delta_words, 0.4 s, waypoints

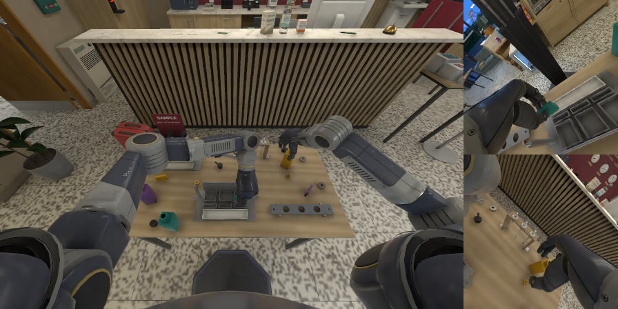R 217 483 392, 0 100 0, -18 0 98, 53, tips 15 13 125, 23 80 126, 6 80 125, -10 40 66, -21 39 60. L 37 593 248, 0 100 0, -1 0 100, 5, tips 16 -35 124, 23 -56 125, 6 -54 126, -10 -43 56, -22 -42 51. Base. Head 0 52. Camera 724, 0 79 61, 100 0 0

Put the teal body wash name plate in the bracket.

R left 2 tipaway 0 open 1t500500500i500500500m500500501r500500499l501500499 L down 62 tipaway 0 close 5t501486495i499506498m499508496r500501500l501500500 B500500500 E498500
